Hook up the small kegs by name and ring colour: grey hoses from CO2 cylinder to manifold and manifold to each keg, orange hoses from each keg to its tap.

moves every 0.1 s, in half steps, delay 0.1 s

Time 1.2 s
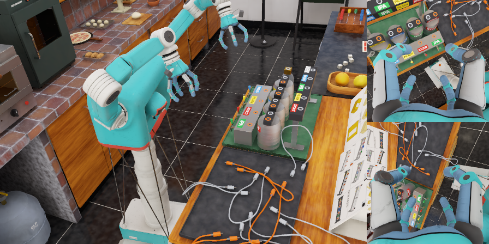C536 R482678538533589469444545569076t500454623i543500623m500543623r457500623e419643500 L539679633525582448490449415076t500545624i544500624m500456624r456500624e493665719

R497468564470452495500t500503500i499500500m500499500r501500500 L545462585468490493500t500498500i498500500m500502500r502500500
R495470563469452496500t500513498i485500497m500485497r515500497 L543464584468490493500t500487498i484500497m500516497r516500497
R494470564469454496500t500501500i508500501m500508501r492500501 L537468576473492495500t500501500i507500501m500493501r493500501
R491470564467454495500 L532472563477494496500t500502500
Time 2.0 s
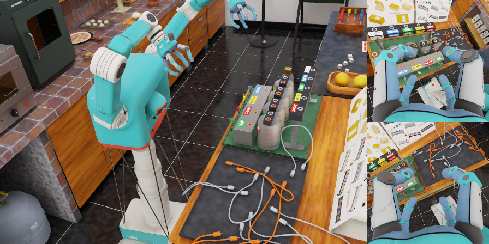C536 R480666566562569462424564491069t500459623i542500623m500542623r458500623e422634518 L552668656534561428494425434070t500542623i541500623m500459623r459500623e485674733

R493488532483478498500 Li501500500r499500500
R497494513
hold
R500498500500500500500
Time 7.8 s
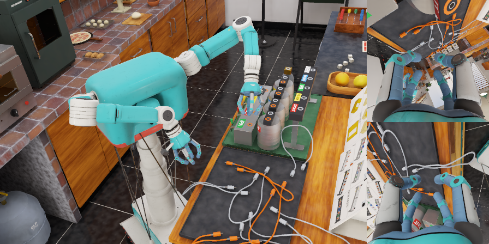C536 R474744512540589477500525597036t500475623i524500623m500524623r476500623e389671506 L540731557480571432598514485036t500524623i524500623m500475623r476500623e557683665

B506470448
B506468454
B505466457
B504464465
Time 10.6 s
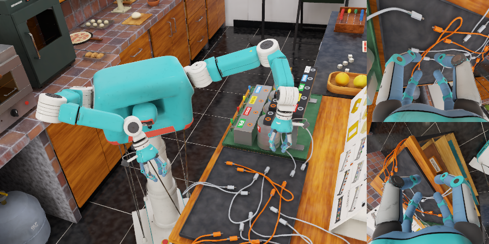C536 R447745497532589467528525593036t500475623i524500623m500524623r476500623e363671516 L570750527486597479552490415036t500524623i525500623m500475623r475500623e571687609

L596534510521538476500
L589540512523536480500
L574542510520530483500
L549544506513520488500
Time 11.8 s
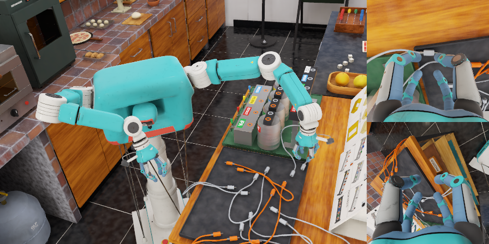C536 R447745497532589467528525593036t500475623i524500623m500524623r476500623e363671516 L593767529500600501522500402036t500524623i525500623m500475623r475500623e570695595

L496554502
L496542502501500499500
L496530502
L497518503
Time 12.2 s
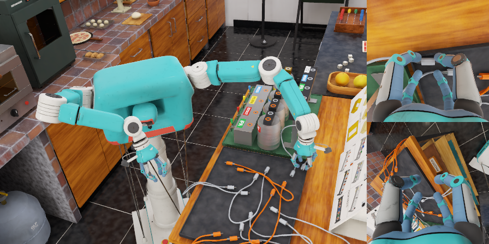C536 R447745497532589467528525593036t500475623i524500623m500524623r476500623e363671516 L592778529501600502522502402036t500524623i525500623m500475623r475500623e570699593

L500508503
hold
Lt500501500
hold
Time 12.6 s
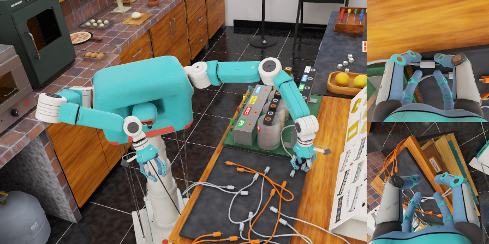C536 R447745497532589467528525593036t500475623i524500623m500524623r476500623e363671516 L592778529502600501522501403035t500524623i525500623m500475623r475500623e570699593

Lt500496500i496500500m500504500r504500500
L500504503t500489500i488500500m500512500r512500500
L500506503t500489500i488500500m500512500r512500500
Lt500495498i492500497m500507497r508500497
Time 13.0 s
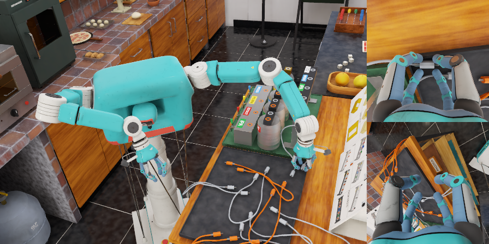C536 R447745497532589467528525593036t500475623i524500623m500524623r476500623e363671516 L593779529502600501522501403021t500516623i517500624m500483624r483500624e570700593

Lt500485491i476500485m500524485r524500485
Lt500489494i484500491m500517490r517500490
Lt500494498i491500496m500510496r509500496
Lt500496498i489500494m500511494r510500494
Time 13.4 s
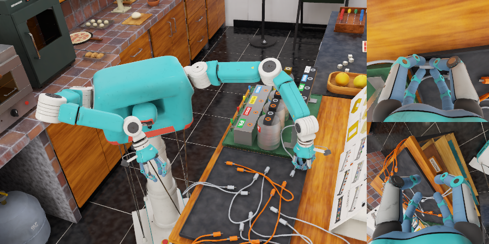C536 R447745497532589467528525593036t500475623i524500623m500524623r476500623e363671516 L592779529502600501522501403015t500513621i515500622m500485622r486500622e570700593

Lt500494497i487500493m500513493r512500493
hold
Lt500493497i485500492m500515492r514500493
Lt500492496i484500491m500516491r515500492
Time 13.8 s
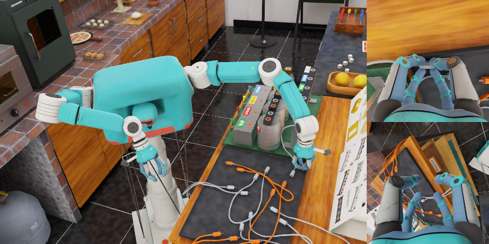C536 R447745497532589467528525593036t500475623i524500623m500524623r476500623e363671516 L592779529502600501522501403015t500513621i515500622m500485622r486500622e570700593

Lt500491495i482500490m500517490r517500491
Lt500490495i481500489m500519489r518500490
Lt500490494i480500488m500520488r519500489
L499500504t500489494i479500487m500521487r520500488
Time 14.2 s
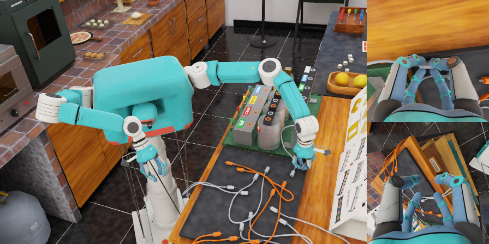C536 R447745497532589467528525593036t500475623i524500623m500524623r476500623e363671516 L592779529502600501522501403015t500513621i515500622m500485622r486500622e570700593

L499478504t500488493i478500486m500522486r521500487
L495450503501502501500i477500485m500523485r522500486
L472432499500506500500t500490493i476500484m500524484r520500486e498462514
L443432495500512500500t500494496i474500483m500525483r514500490
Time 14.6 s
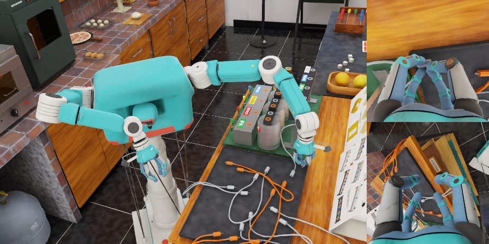C536 R447745497531589467528525593036t500475623i524500623m500524623r476500623e363671516 L591772529501600502521502402008t500506617i515500622m500485622r495500617e570698594

L414460491500518500500t500493496i473500482m500526483r514500490
L394490486499522501500t500492495i472500481m500527481r515500489
L384502486499524501500i472500480r516500489
L382504486499524501500t500491494i471500478m500528479r517500487
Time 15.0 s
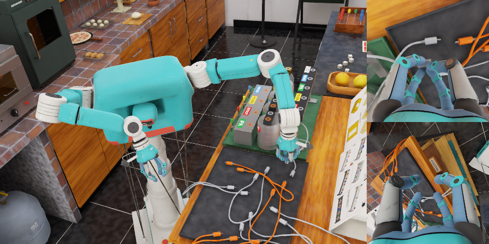C536 R447745497531589467528525593036t500475623i524500623m500524623r476500623e363670516 L572766527501600501507501400007t500506617i515500622m500485622r495500617e569691596

L382504486499524501500t500490493i470500477m500529478r518500486e487492467
L383504484499524501500t500495497i476500484m500523485r511500492
L383504484499524501500t500502501i485500492m500514493r502500499
L383506487499524501500t500508504i494500498m500505498r493500504
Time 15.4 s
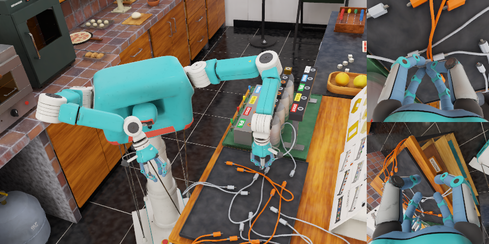C536 R447745497531589467528525593036t500475623i524500623m500524623r476500623e363671516 L545768524501600501488501401008t500506617i515500622m500485622r495500617e567690590

L383506487499524501500t500503501i488500494m500511494r499500500
L389512487499524501500t500488492i470500478m500529479r519500485e467504438
L420532491499518501500t500480485i465500470m500535471r526500477e471512448
L454550494499510501500t500483487i464500469m500535470r522500480e481524461
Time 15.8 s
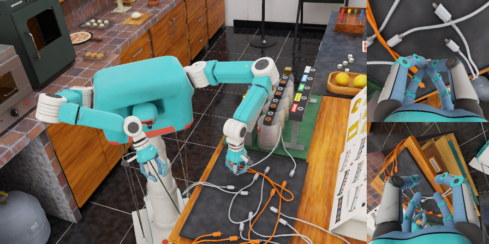C536 R447745497532589467528525593036t500475623i524500623m500524623r476500623e363671516 L521771521500600500470500404009t500508618i515500623m500485622r498500615e561691578

L480546501t500483488i463500468m500536469r519500483
L493530502t500483487i462500466m500536468r519500483
L499512501500500500500t500482487i461500465m500536467r519500482
Lt500482486i460500463m500536466r519500481
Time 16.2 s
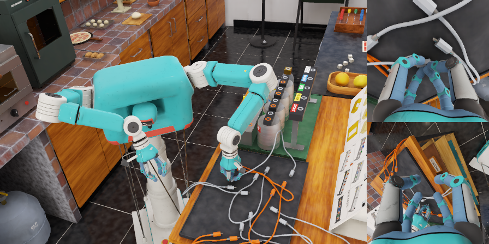C536 R447744498532589466528525593036t500475623i524500623m500524623r476500623e363670516 L517778520500600499468499405006t500507617i517500624m500488621r501500614e558694573

Li459500460m500535466r519500480
Lt500480485m500531472r517500482
Lt500482486i467500467m500527475r503500502
Lt500510508i504500505m500490509r473500524
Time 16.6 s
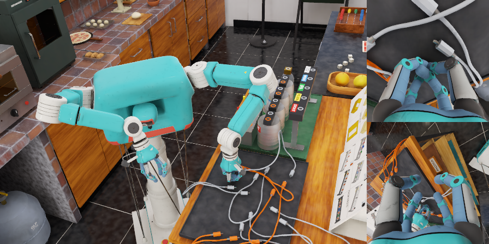C536 R447745497531589467528525593036t500475623i524500623m500524623r476500623e363671516 L517780520500600500468500405000t500504616i507500619m500497615r515500599e558695572

R500496503 Lt500508505i500500502m500494506r477500522
L502494504t500506505i503500503m500491507r475500520
Lr483500511
Lt500500501
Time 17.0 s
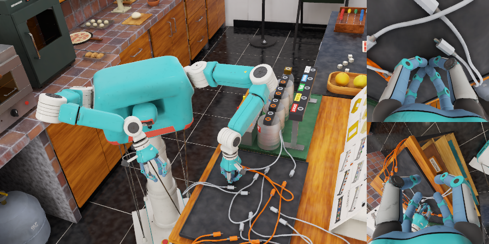C536 R447745497532589467528525593036t500475623i524500623m500524623r476500623e363671516 L517779521500600500468500405010t500512623i511500623m500488623r492500622e558695573

hold
Lt500503500i504500500m500497500r495500501
Lt500512500i512500500m500489500r487500500
Lt500513500i513500500m500488500r487500500
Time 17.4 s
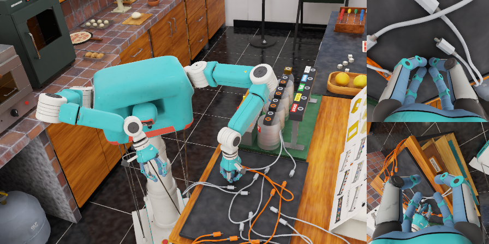C536 R447745497532589467528525593036t500475623i524500623m500524623r476500623e363671516 L517779521500600500468500405017t500515623i514500623m500485623r486500623e558695573

hold
hold
hold
L499496501
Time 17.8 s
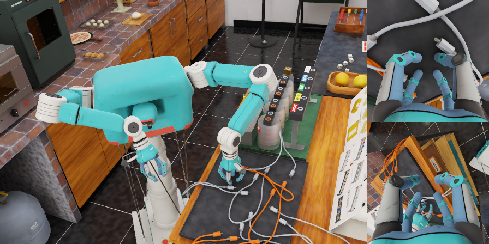C536 R447745497532589467528525593036t500475623i524500623m500524623r476500623e363671516 L517779521500600500468500405036t500525623i524500623m500476623r476500623e558695573

hold
L499494501
L500492503
L500488503
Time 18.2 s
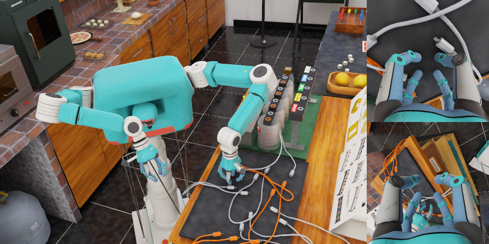C536 R447745497532589467528525593036t500475623i524500623m500524623r476500623e363671516 L517779521500600500468500405036t500525623i525500623m500476623r476500623e559695573

L500472503500496500500
L503456505501490501500
L509454511506474505500
L515464519510458509500
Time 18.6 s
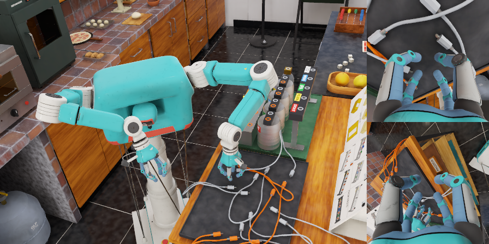C536 R447745497532589467528525593036t500475623i524500623m500524623r476500623e363671516 L518771522498600502478502403036t500525623i525500623m500476623r476500623e560691576

L517476520512450511500
L517482520513446509500
L517486520515446508500
L515486519516446509500
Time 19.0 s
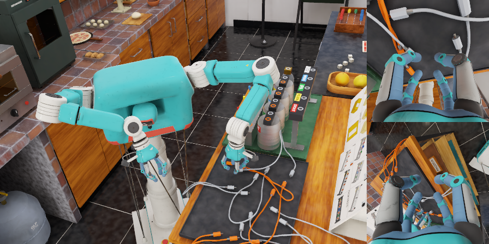C536 R447745497532589467528525593036t500475623i524500623m500524623r476500623e363671516 L522767526489599510517511402036t500525623i525500623m500476623r476500623e562690581

L515486519515446510500e508490521
L514488518515446508500e508492521
L512486516515446508500e508498518
L512486516516448509500
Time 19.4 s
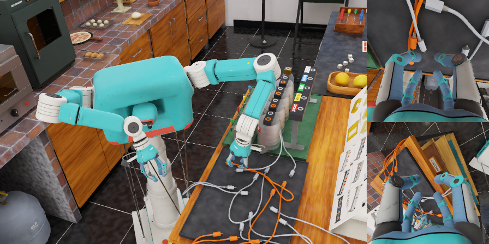C536 R447745497532589467528525593036t500475623i524500623m500524623r476500623e363671516 L524765530477596514554525419036t500525623i525500623m500476623r476500623e564689585

L514486515519448509500
L512488513519446509500
L512488513517446507500
L513486512519448509500
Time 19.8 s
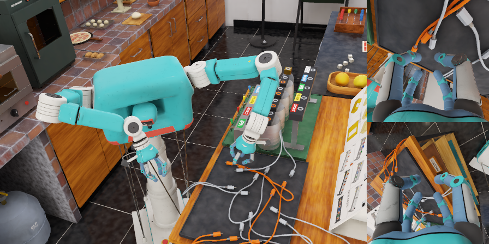C536 R447745497532589467528525593036t500475623i524500623m500524623r476500623e363671516 L527763532466593516576537447036t500525623i525500623m500476623r476500623e566689589

L512486511519448509500
L512488511519448509500
L513488509520448510500
L513486506522450511500
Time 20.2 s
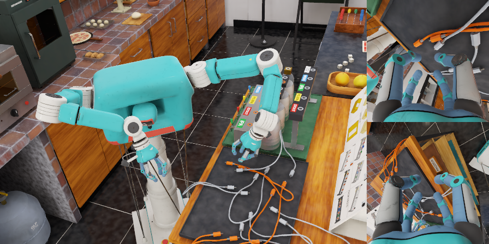C536 R447745497532589467528525593036t500475623i524500623m500524623r476500623e363671516 L529760534454588513587548487036t500525623i525500623m500476623r476500623e568689594

L514486505522450511500
L514486505523450510500e504496517
L514486505523450510500e503492518
L516486503522450511500
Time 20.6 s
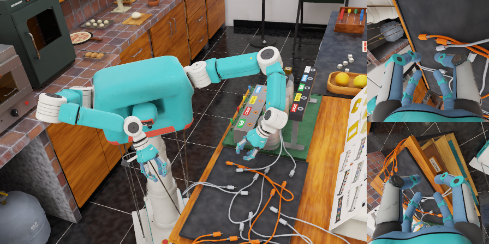C536 R447745497532589467528525593036t500475623i524500623m500524623r476500623e363671516 L533757534441581507578553534036t500525623i525500623m500476623r476500623e569689599

L518488500522450514500
L518494500522452514500
L517516502521458513500
L514540502518464510500
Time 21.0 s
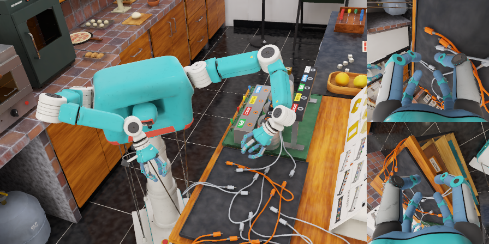C536 R447745497532589467528525593036t500475623i524500623m500524623r476500623e363671516 L536756534433575499557552564036t500525623i525500623m500476623r476500623e570689602

L507552501510480506500
L503550500503494503500
L500530500
L499508501500500500500
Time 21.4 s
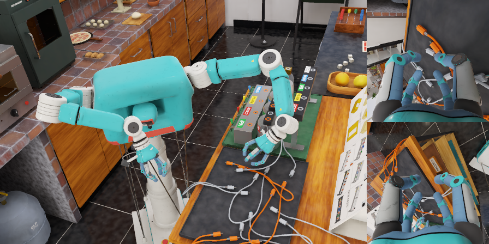C536 R447745497532589467528525593036t500475623i524500623m500524623r476500623e363671516 L538767534430572495545549574036t500525623i525500623m500476623r476500623e571693601

hold
hold
hold
hold
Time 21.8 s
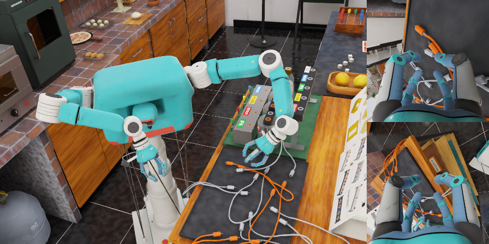C536 R447745497532589467528525593036t500475623i524500623m500524623r476500623e363671516 L538767534430572495545549574036t500525623i525500623m500476623r476500623e571694600

L499498501
L500500500
hold
hold
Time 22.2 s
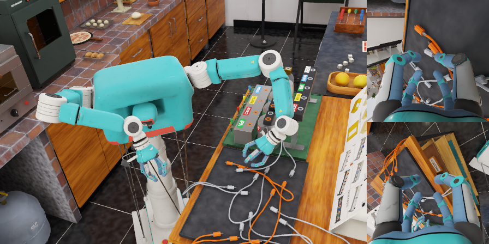C536 R447745497532589467528525593036t500475623i524500623m500524623r476500623e363671516 L538768534430572495545549574036t500525623i525500623m500476623r476500623e571694600

hold
L468502493507508501500
L437510484514516502500
L425522479514518502500
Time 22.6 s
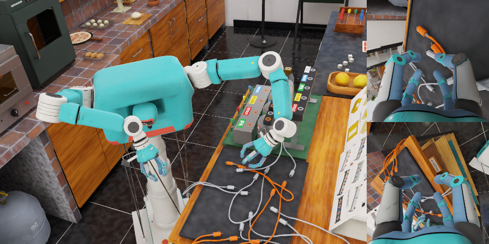C536 R447744498531589466528525593036t500475623i524500623m500524623r476500623e363671516 L533768533430571501548547574036t500525623i525500623m500476623r476500623e570695598

L432530480510514504500
L460528491506508502500
L487522499
L499516501
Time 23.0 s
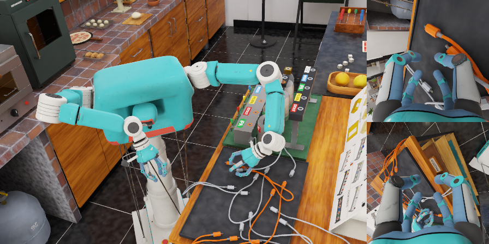C536 R447745497532589467528525593036t500475623i524500623m500524623r476500623e363671516 L522775529429570512554542573036t500525623i525500623m500476623r476500623e567699585

L500512497
L502510491
L508510485
L511510478t500503502
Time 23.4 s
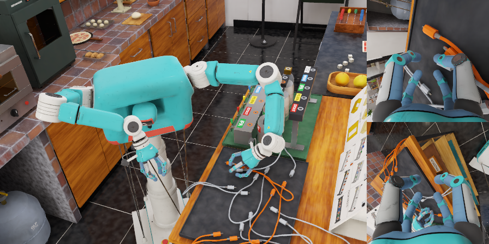C536 R447744498532589466528525593036t500475623i524500623m500524623r476500623e363671516 L522776530429569513554542573034t500523622i525500623m500476623r476500623e566700584

L517510472
L518512471t500505502
L514504478
L509504487t500505502
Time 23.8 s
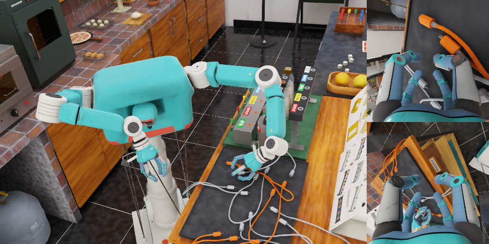C536 R447744498532589466528525593036t500475623i524500623m500524623r476500623e363671516 L524776525429570512554542573034t500523623i525500623m500476623r476500623e565702581

L508500494e497494497
L511488499494492498500t500505502
L516474503493484496500
L524462516490476496500t500501500
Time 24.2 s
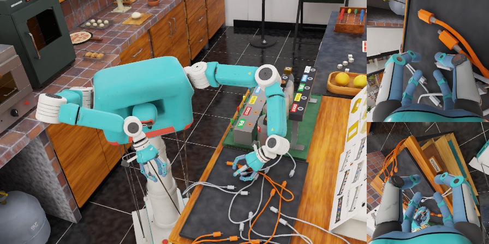C536 R447745497531589467528525593036t500475623i524500623m500524623r476500623e363671516 L526775524430571508551542575038t500527624i525500623m500476623r476500623e565700582

L534460525487468497500t500498499
L540470527489468498500t500497499
L540482525490472499500t500498499
L524492516493484499500
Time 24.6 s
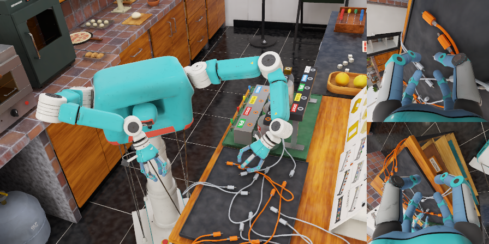C536 R447744497532589467528525593036t500475623i524500623m500524623r476500623e363671516 L533768528432572487535548581037t500526624i525500623m500476623r476500623e570694597

L507496507
L500498500500500500500
L500498500
L504496501503500500500
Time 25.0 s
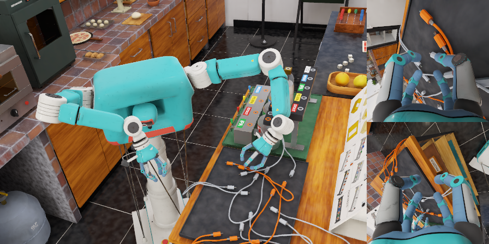C536 R447745497532589467528525593036t500475623i524500623m500524623r476500623e363671516 L535768529433572482531549581036t500525623i525500623m500476623r476500623e571693602

L524486500507504501500
L542480495513508501500
L536492492513510501500
L518508492511508499500
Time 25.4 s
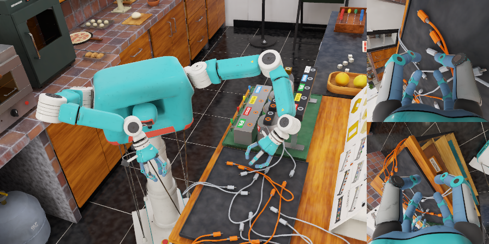C536 R447745497532589467528525593036t500475623i524500623m500524623r476500623e363671516 L542766528432572491535543583036t500525623i525500623m500476623r476500623e570694597

L507508495508504499500
hold
L500498503
hold
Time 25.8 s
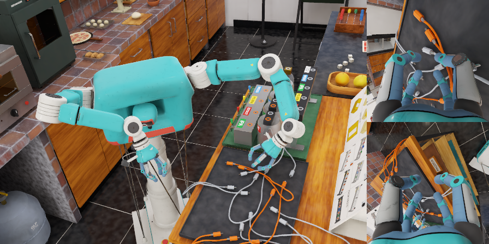C536 R447745497532589467528525593036t500475623i524500623m500524623r476500623e363671516 L543767527432573495537540584036t500525623i525500623m500476623r476500623e569695594

L494500500
L476510497
L454522494500498500500
L444530493499496499500
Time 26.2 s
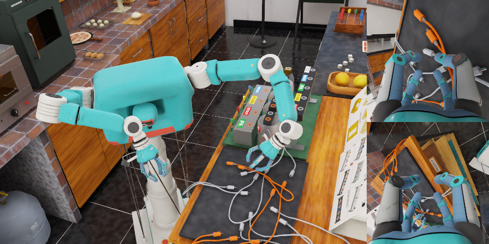C536 R447745497532589467528525593036t500475623i524500623m500524623r476500623e363671516 L538770526432573494536540584036t500525623i525500623m500476623r476500623e569696593

L446534495499496499500
L466528499
L487520502
L500510503
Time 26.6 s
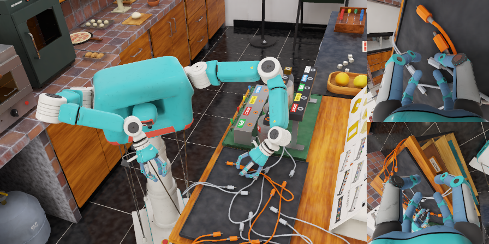C536 R447744497532589467528525593036t500475623i524500623m500524623r476500623e363671516 L530776526432573493535540585036t500525623i525500623m500476623r479500622e569698591

Lr496500501
Lr494500501
Lr493500502
L503504503t500496500i496500500m500505500r500500502
L503506503t500488500i488500500m500513500r508500501
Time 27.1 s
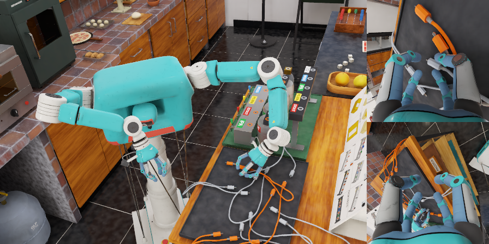C536 R447745497532589467528525593036t500475623i524500623m500524623r476500623e363671516 L530776526433574492535541584035t500524623i524500623m500476623r480500623e569698591

L503510503t500488500i488500500r504500501
L502508504t500495500i494500500m500507499r505500500
L500506503t500499499i496500499r502500499
Lt500484491i482500489m500519488r521500488
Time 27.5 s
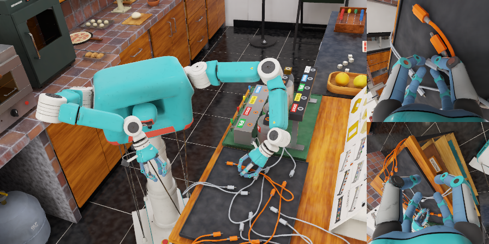C536 R447744498532589467528525593036t500475623i524500623m500524623r476500623e363671516 L531777526433574492535541584018t500518625i515500623m500487623r485500624e569698591

Lt500472482i468500474m500532474r533500474
Lt500467476i466500468m500535467r537500466
L501504501i471500473m500527474r536500467
Lt500469477i472500475m500526476
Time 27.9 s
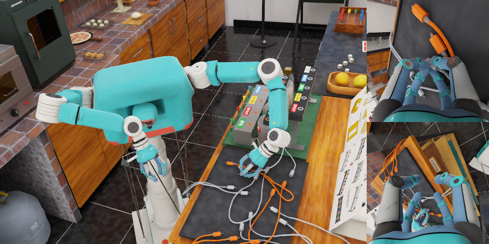C536 R447745497532589467528525593036t500475623i524500623m500524623r476500623e363671516 L530778526433574493535540585006t500517623i506500618m500498617r489500622e569699591

Li472500476m500525476r535500468
hold
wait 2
Lt500465471i467500467m500530467r540501458
Lt500464469i466500464m500531464r540501455
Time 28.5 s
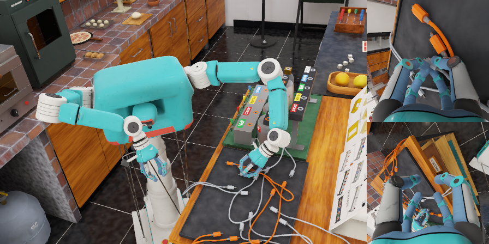C536 R447744497532589467528525593036t500475623i524500623m500524623r476500623e363671516 L530778526433574493535540585006t500517623i506500618m500498617r489500622e569699591

hold
Lr540501455
Lr540501455
hold
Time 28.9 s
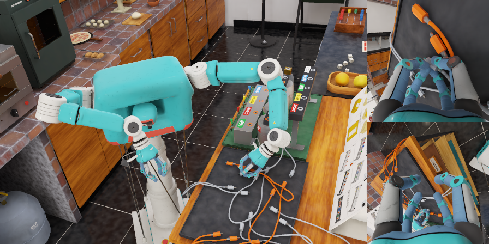C536 R447744497532589467528525593036t500475623i524500623m500524623r476500623e363671516 L530778526432573493535540585005t500517623i506500617m500498617r489500622e569699591

hold
R505500494496500499500 L509478502
R511504488491502498500 L514450502499502499500
R512506487489504498500 L502426489484508494500t500465471i468500468m500529468r539501459
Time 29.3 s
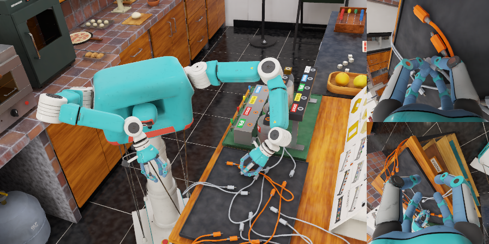C536 R448745496532587464529528592036t500475623i524500623m500524623r476500623e365671516 L532773526433574493535540584005t500517623i506500617m500498617r489500622e569696592

R513506485487502497500 L484420473471514488500t501469477i472500476m500525476r534502469
R516508482486502495500 L468428458462520482500t501471480i475500480m500522480r532502473e493464502
R519510479484504494500 L457440452459524480500r532502473e490466491
R520510478483504495500 L453444448456526477500t501471479r532502472
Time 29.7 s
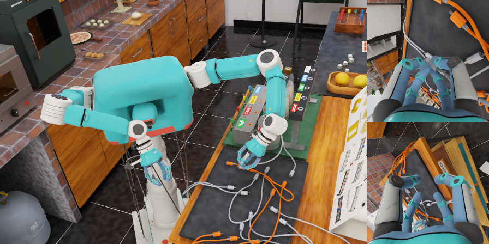C536 R452747491534582454532536588036t500475623i524500623m500524623r476500623e369673515 L526758517440578482552555565006t500517623i506500618m500498617r489500622e568688594

R520510478483504495500 L451444446456528474500t501470479r532502473
R519508479484504497500 L449444446459528471500t501470479r532502473
R514508481486502495500 L450446448461528471500t501470479r532503473
R513508485487502497500 L453448450464526471500t501470479r532503473
